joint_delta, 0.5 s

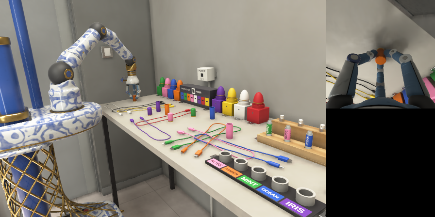R joints -30 49 1 81 -1 50 32, 534 280 31, 0 0 -100, 100 -2 0, 19, tips 0 -17 147, 15 8 148, -16 8 148. Torso joints 554. Base. Camera -88 -1195 360, 48 84 -26, 86 -51 -7

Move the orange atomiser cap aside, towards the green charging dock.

R500500500500500500500534t500483495i517510498m487506497 B500500500
